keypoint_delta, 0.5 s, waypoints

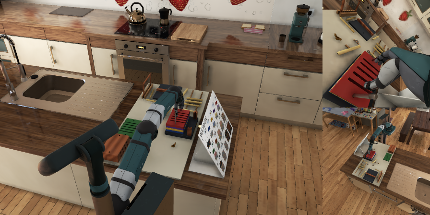R 85 1088 1446, 5 100 -1, 32 0 95, 72, tips 16 3 124, 21 90 126, 4 90 125. Base. Camera 1227, -1 59 81, 100 2 0

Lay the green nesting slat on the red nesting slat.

R500427500502500505499500496t500501500i500500500m500500500
